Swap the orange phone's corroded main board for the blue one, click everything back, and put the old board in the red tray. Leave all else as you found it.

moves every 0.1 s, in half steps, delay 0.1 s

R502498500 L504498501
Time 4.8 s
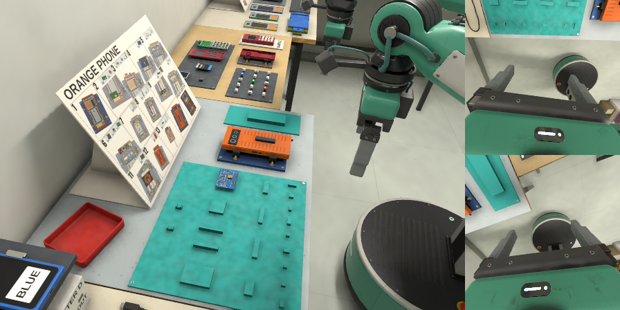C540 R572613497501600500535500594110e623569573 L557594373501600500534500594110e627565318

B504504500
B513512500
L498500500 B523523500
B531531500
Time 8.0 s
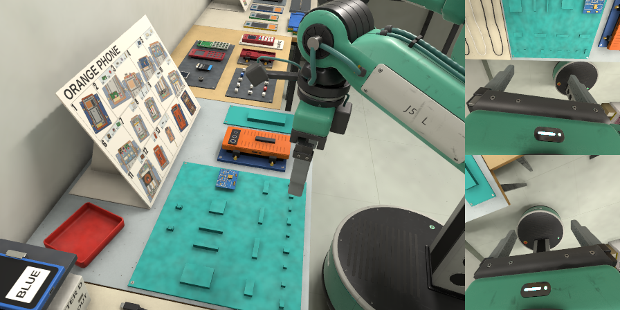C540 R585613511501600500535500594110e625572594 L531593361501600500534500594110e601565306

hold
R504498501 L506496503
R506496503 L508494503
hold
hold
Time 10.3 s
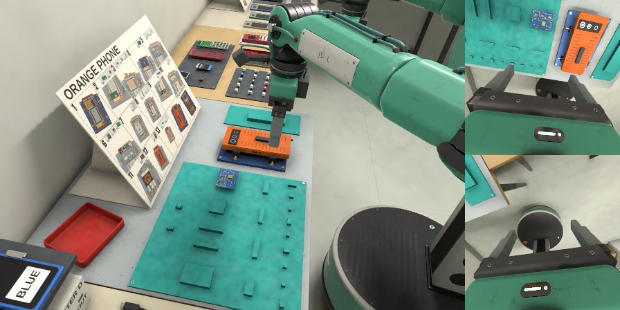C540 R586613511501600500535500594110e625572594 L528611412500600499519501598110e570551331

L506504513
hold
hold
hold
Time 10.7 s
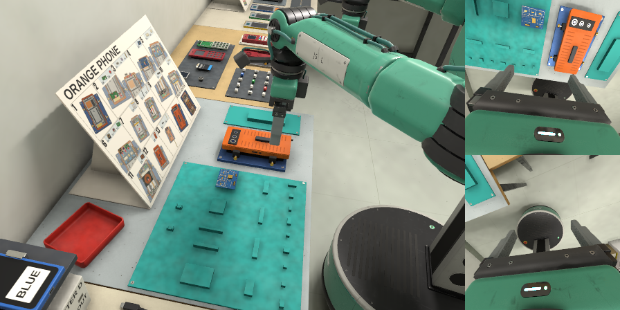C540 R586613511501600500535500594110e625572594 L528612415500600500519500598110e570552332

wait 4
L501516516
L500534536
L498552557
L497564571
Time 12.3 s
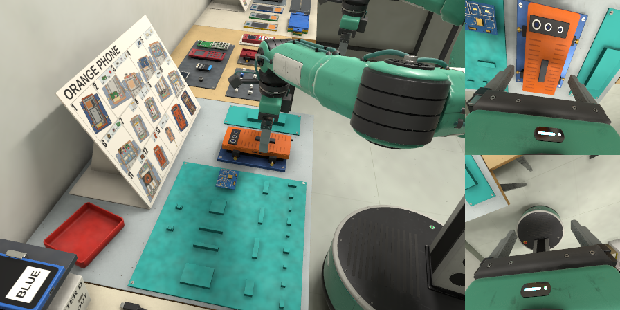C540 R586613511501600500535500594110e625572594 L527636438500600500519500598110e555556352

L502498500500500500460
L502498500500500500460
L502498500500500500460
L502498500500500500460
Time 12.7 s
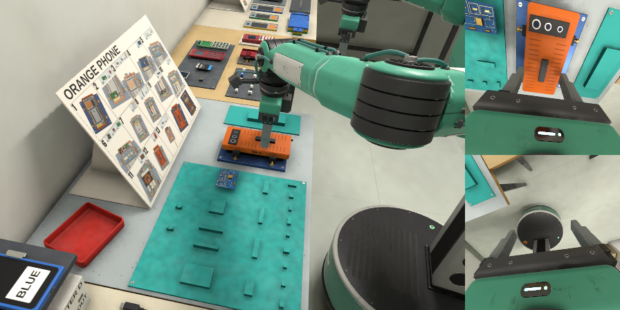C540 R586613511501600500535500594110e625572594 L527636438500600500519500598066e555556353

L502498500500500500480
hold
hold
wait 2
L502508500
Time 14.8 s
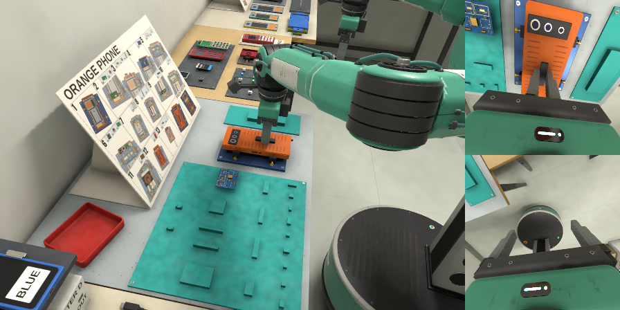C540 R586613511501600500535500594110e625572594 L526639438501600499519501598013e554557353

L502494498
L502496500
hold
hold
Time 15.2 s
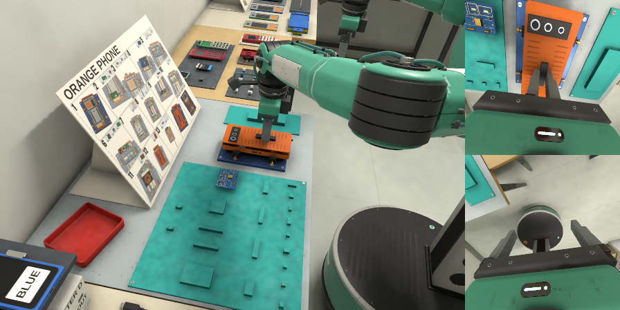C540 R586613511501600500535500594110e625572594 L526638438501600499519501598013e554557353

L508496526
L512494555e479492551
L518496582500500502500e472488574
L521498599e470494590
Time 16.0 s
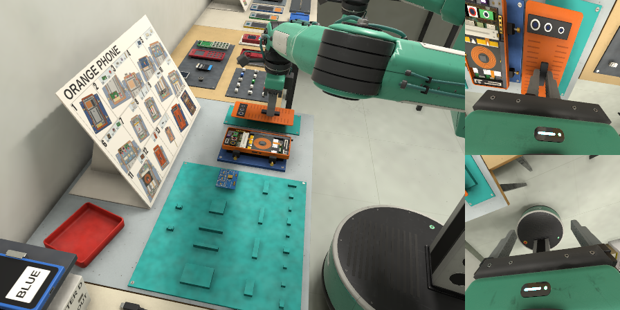C540 R586613512501600500535500594110e625572594 L532638469500600499519501598013e546555379

L507530530
L503522509
L502516498
L502510498
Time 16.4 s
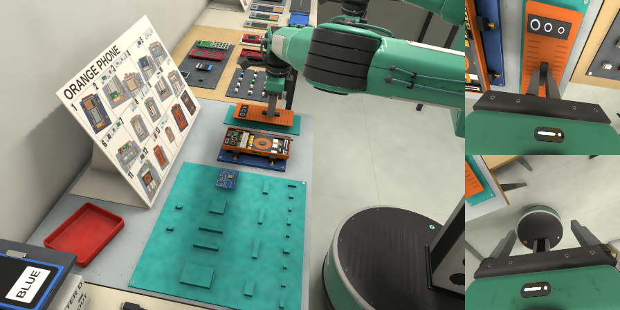C540 R586613511501600500535500594110e625572594 L533644475500600499518501598013e544558388

hold
hold
hold
L500498498500500502511
hold
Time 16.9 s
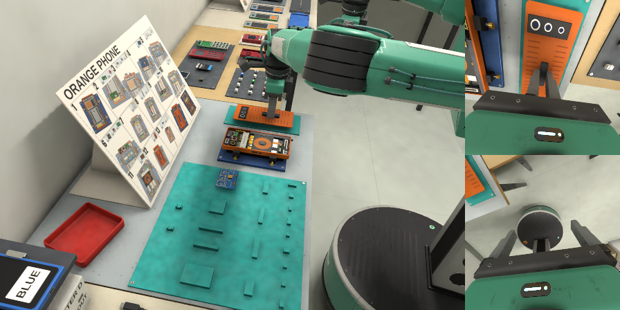C540 R586613511501600500535500594110e625572594 L534645475500600499519501598013e544558388

hold
L502498500502500500500
hold
L502498498
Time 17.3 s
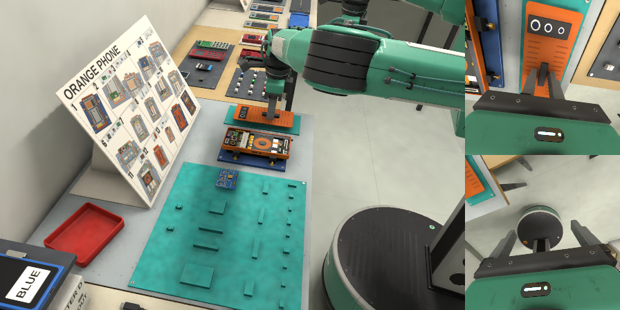C540 R586613511501600500535500594110e625572594 L533645475500600500519500598024e544558388

hold
hold
L502490500
L501478496
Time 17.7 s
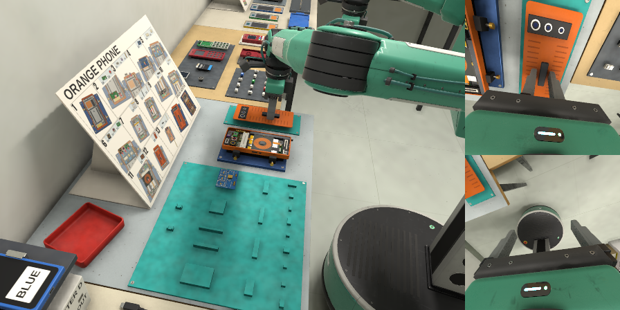C540 R586613511501600500535500594110e625572594 L534645475500600500519500598024e544558387

L499466484
L494460466
L487470439
L483488416500500500496e515492428
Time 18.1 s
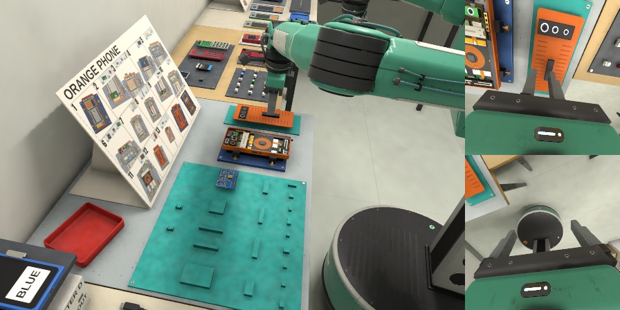C540 R586613512501600500535500594110e625572594 L532638470499600500519500598024e545556383

L480498405
L480498405
L480498409
L480500417498500500500e524504435
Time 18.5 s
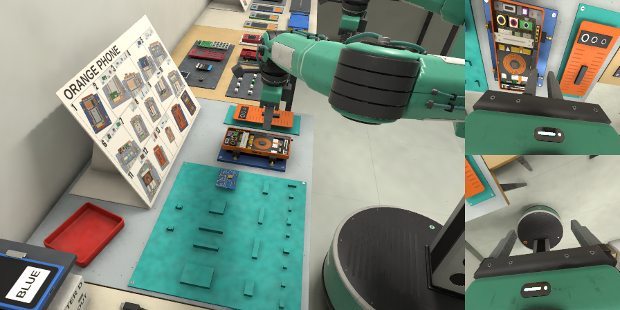C540 R586613511501600500535500594110e625572594 L528637449499600500519500598020e550555365

L489504439
L495508462
L497508483
hold
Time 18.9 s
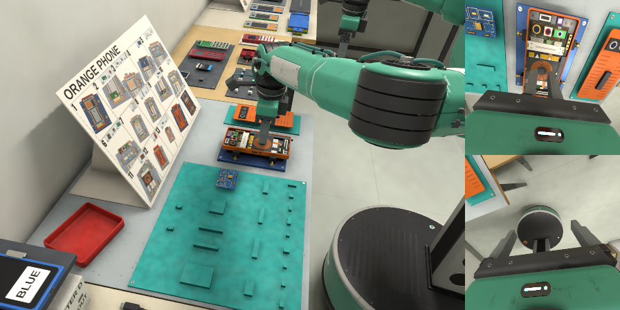C540 R586613511501600500535500594110e625572594 L525639437500600500519500598020e554556353

L502498500
hold
L502498500
L502506500
L502514500
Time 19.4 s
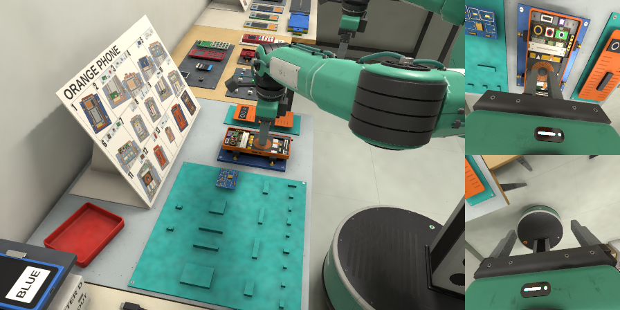C540 R586613511501600500535500594110e625572594 L525639437500600499519501598020e554557353

L502512500
L502504500502498500500
hold
L502498500500500500500
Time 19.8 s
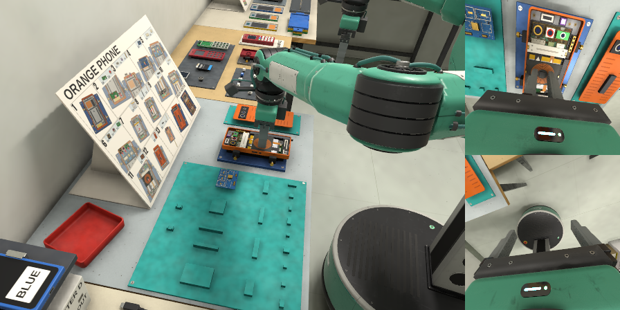C540 R586613511501600500535500594110e625572594 L525641437500600500518500598020e554558353

L502498500500500500480
L502498500500500500500
hold
hold
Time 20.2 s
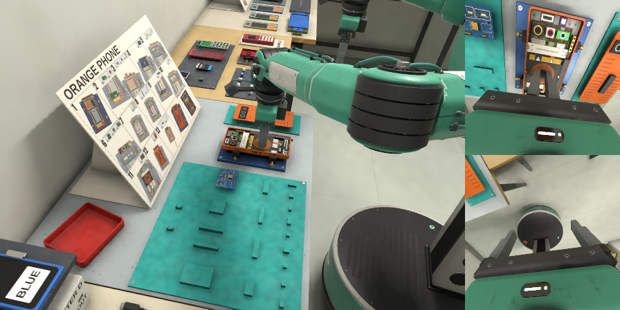C540 R586613511501600500535500594110e625572594 L525641437500600500518500598011e554558353

hold
L502494500
L502490500
L502488500
L502488500
L502488498
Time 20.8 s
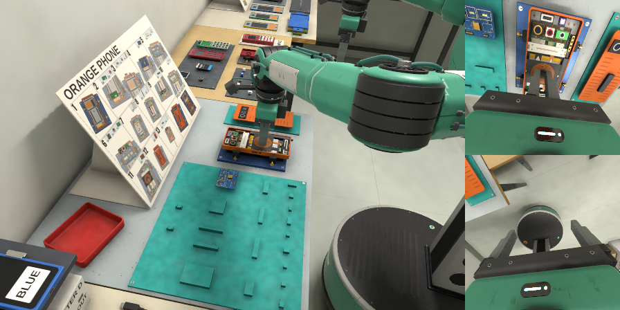C540 R586613511501600500535500594110e625572594 L525640437500600500518500598011e554558353

L502488498
hold
hold
hold
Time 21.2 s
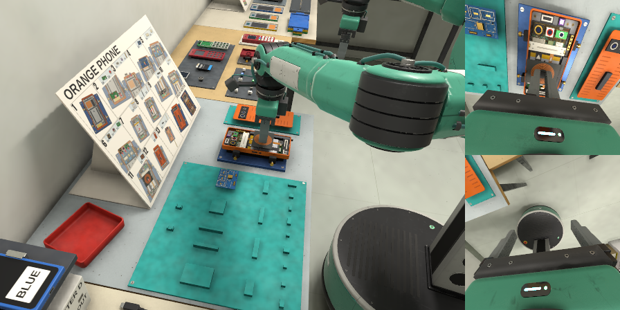C540 R586613511501600500535500594110e625572594 L525638437500600500518500598011e554557353

L498496477
L490496452
L485496424e530504446
L480498405e538506438
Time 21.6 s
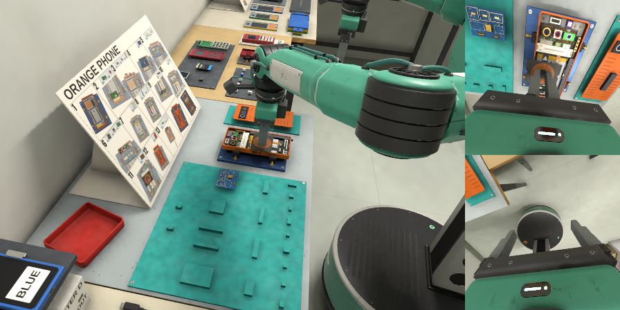C540 R586613511501600500535500594110e625572594 L524638432500600500518500598011e556558348

L478498396e545514429
L478498396e547518433
L480498397e545514443
L480498397e546516445
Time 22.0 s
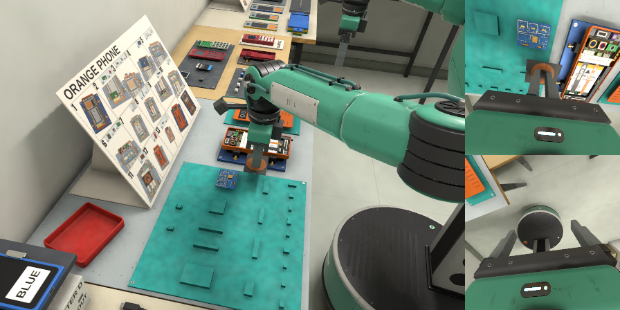C540 R586613511501600500535500594110e625572594 L518638407500600501518499598011e569561329

L478496396e545516451
L478498396e542512459
L478498396500500502500
L478498398
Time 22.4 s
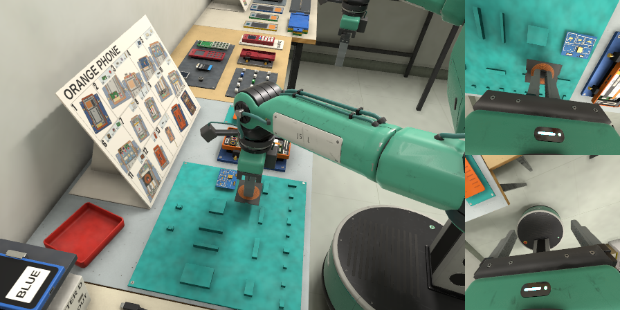C540 R586613511501600500535500594110e625572594 L514638387500600501518499598011e577564321

L480500399
L480504405
L488526433
L494546464
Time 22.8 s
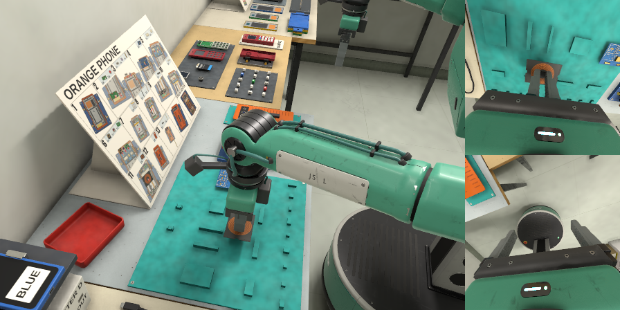C540 R586613511501600500535500594110e625572594 L509639364500600501518499598011e586568314

L498542487
L500528498
L502514502
L502508502e495492505
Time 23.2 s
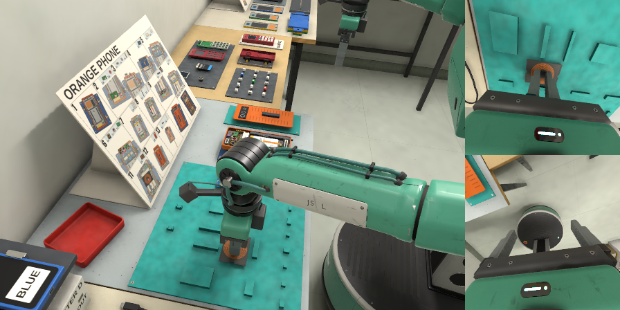C540 R586613511501600500535500594110e625572594 L507647360500600500518500598011e586570314

hold
hold
hold
hold
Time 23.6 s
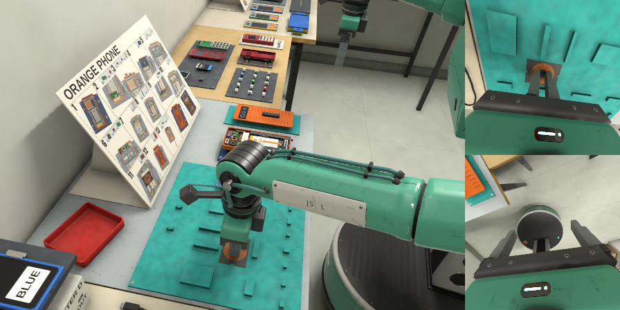C540 R586613511501600500535500594110e625572594 L507648360500600501518500598011e586569314

hold
L504498501500500500510
L504496501500500500509
hold
hold
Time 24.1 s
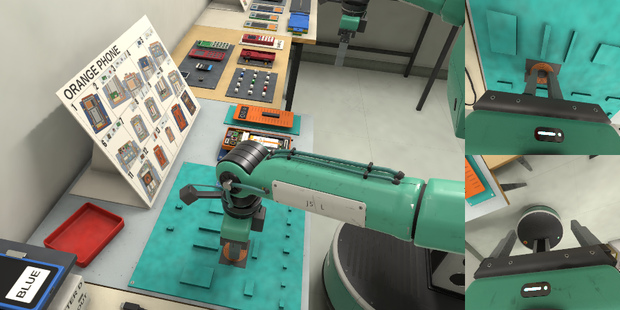C540 R586613511501600500535500594110e625572594 L508648360500600501518499598020e586569314

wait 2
L502490502
L502478502500502500500
L502460502500512500500
L503446509500524502500
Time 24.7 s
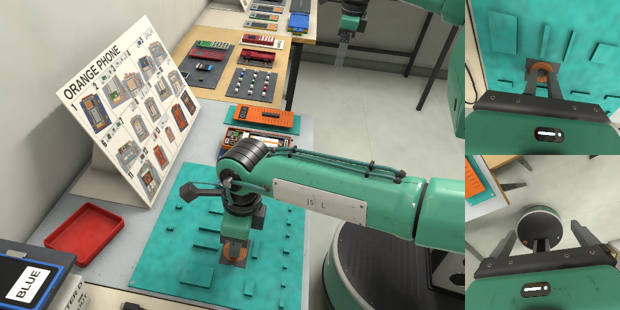C540 R586613511501600500535500594110e625572594 L508645360500600501520499598020e586569313

L504454523500532502500
L507470542500534500500
L507486564498536500500
L508494583498538500500
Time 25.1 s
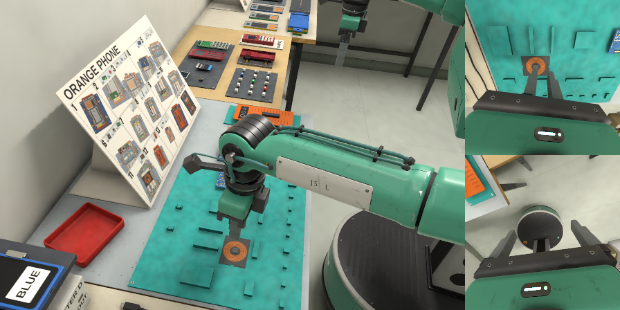C540 R586613511501600500535500594110e625572594 L508637366500600501543499590020e584567316

L509496595500540500500e452478540
L511496599500544500500
L510496601500544500500
L510498601500544500500
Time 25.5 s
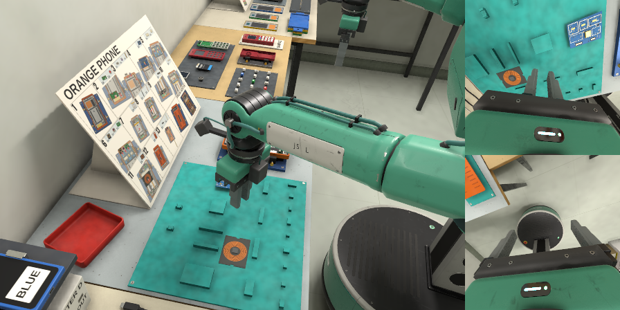C540 R586613511501600500535500594110e625572594 L509637384500600500566500575020e576564322

L510498603500546500500e447484560
L508498601502544500500e448482564
L510498603502544500500e449486568
L510498601500544500500e450490572
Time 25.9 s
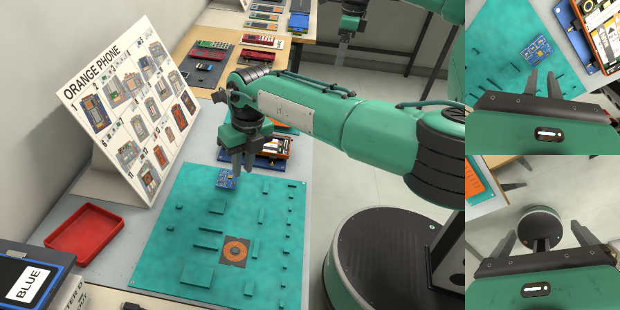C540 R586613511501600500535500594110e625572594 L511637410500600500590500544020e563559338

L509496599500544502500
L509496595500542502500
L508498579500540500500
L505500560502538500500
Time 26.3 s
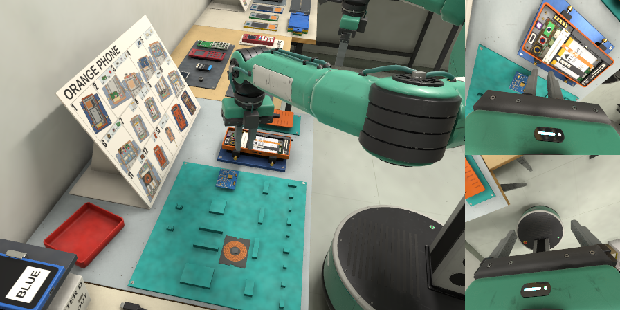C540 R586613511501600500535500594110e625572594 L513637431500600500599500512020e554559353

L505506541502542500500e483500536
L505510527500542502500
L504504513500526502500
hold
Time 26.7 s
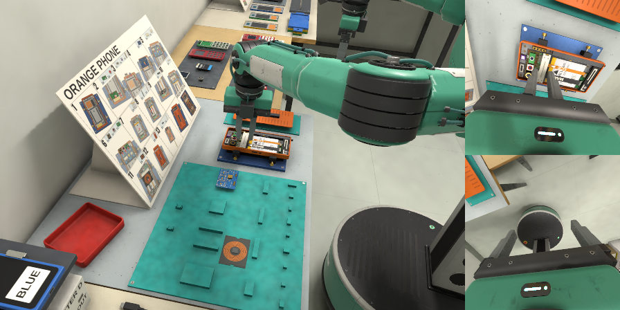C540 R586613511501600500535500594110e625572594 L513639439500600500599500485020e552559358

hold
hold
L500506500
L500514500
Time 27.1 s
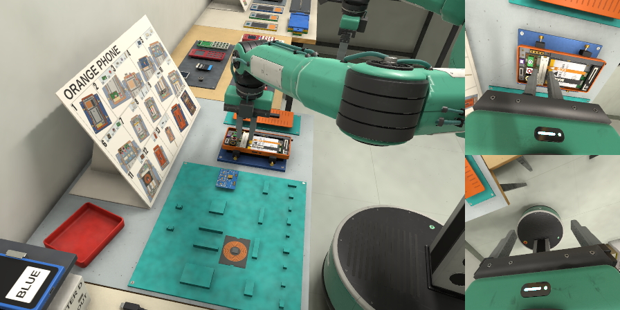C540 R586613511501600500535500594110e625572594 L513639439500600500598500481020e551559358

L502512500
L502506500
hold
hold
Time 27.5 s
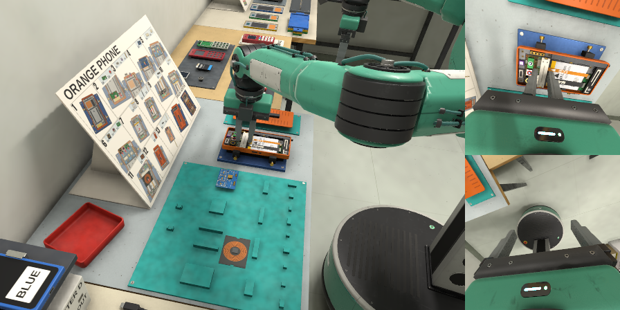C540 R586613511501600500535500594110e625572594 L513641439500600500598500481019e551560358

L502502500498500498480
hold
L502502500500500500500
hold
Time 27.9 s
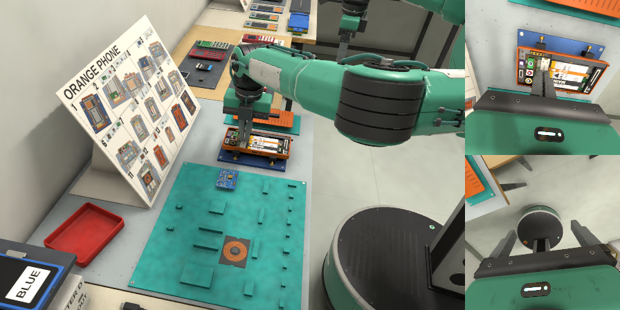C540 R586613511501600500535500594110e625572594 L513641440500600499598499481000e551560359

hold
L504500499
L504496499
L504492499
L502488500
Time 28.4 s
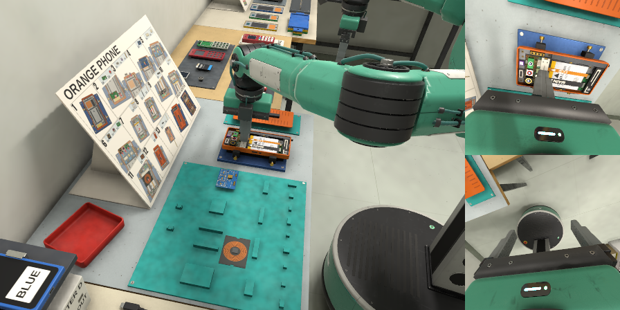C540 R586613511501600500535500594110e625572594 L513641439500600499598500481000e551560358

L502488500
L502488500
hold
hold
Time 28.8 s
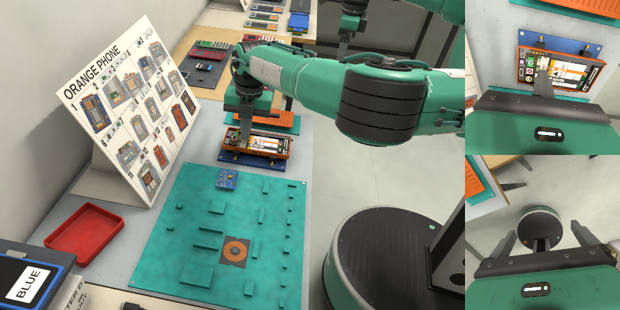C540 R586613511501600500535500594110e625572594 L513639440500600500598500481000e551559358

hold
L502498498500500500518
hold
hold
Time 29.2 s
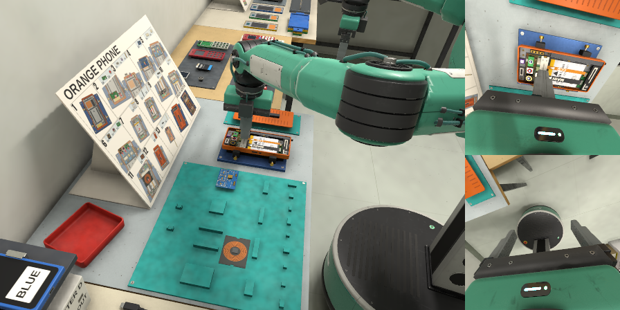C540 R586613511501600500535500594110e625572594 L513639439500600500598500481008e551559358

hold
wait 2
L502508500
L502516500
L502512500
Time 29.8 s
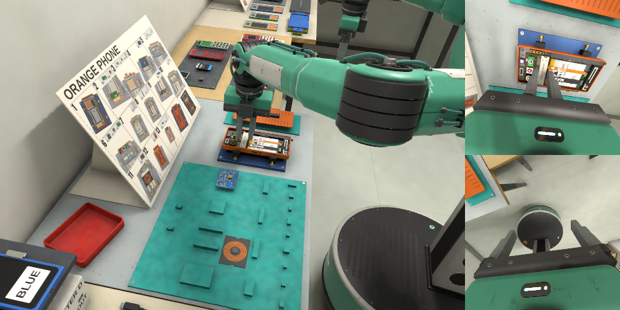C540 R586613511501600500535500594110e625572594 L513639439500600500598500481018e551560358

L502506500
hold
hold
L502498500500500500482
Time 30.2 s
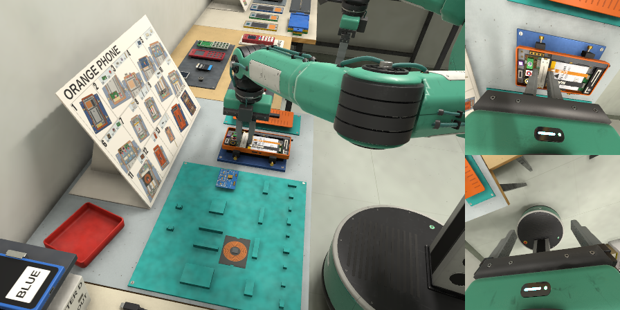C540 R586613511501600500535500594110e625572594 L513642439500600499598499481018e551561358

hold
hold
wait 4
L502494500
L502490500
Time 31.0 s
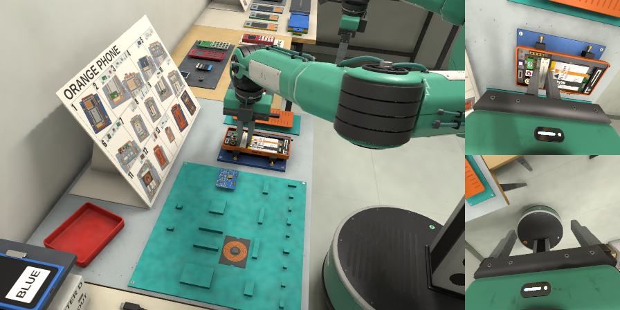C540 R586613511501600500535500594110e625572594 L513642439501600499598499481014e551561358

L502486500
L502488498
L502490498
L502490500
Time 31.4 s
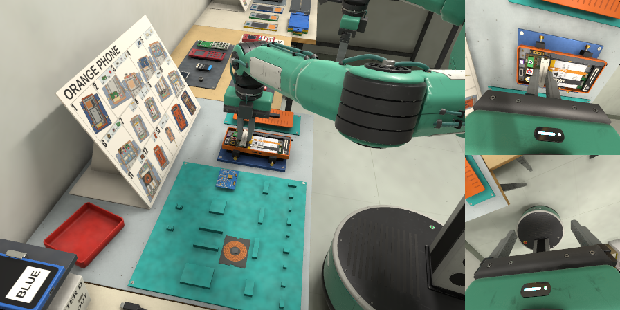C540 R586613511501600500535500594110e625572594 L513639439500600500598499481014e551560358

hold
L502496500
hold
hold
L493496481e503496494
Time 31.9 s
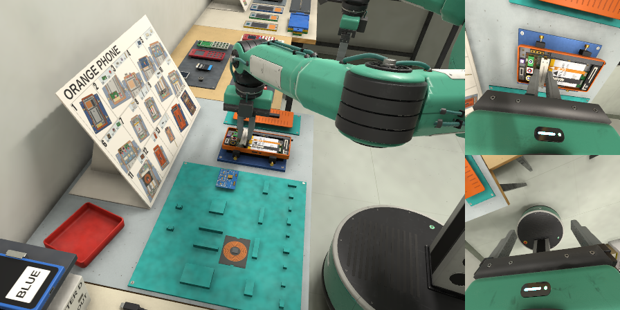C540 R586613511501600500535500594110e625572594 L513638439501600499598499481014e551560358

L481494460e510496479
L471494438e517504462
L464496420e520508457
L459498411500498502500e522510455
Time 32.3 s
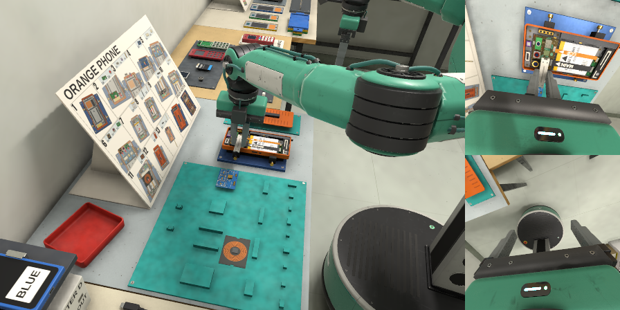C540 R586613511501600500535500594110e625572594 L508638429501600500598499481014e554559353

L459498413e522510459
L459498413e521510463
L459496413e517508471
L459498411e517510473
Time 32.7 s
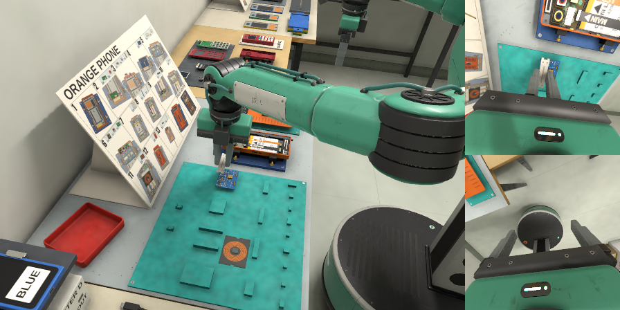C540 R586613511501600500535500594110e625572594 L498638409500600500598500482014e559561343

L459498413e514508478
L459498413500500502500e511510482
L459496413e508506487
L460500416
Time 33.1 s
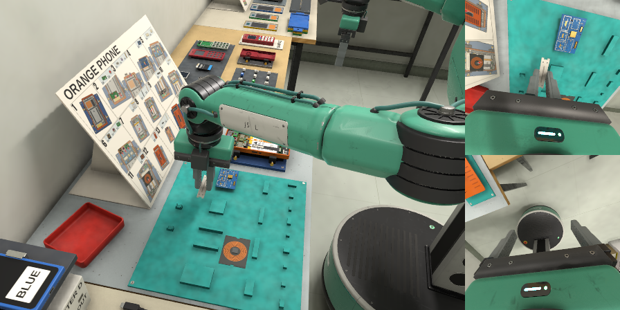C540 R586613511501600500535500594110e625572594 L488638387500600500598500482014e564563336

L463508422
L475528447
L488544476
L497540493
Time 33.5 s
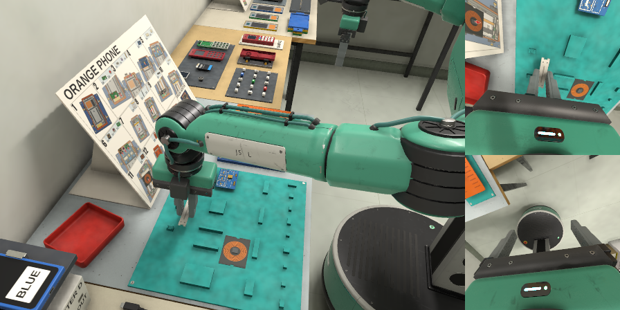C540 R586613511501600500535500594110e625572594 L482643375500600500598500482014e564566335

L502526500
L504514501
L504508501
L502502500
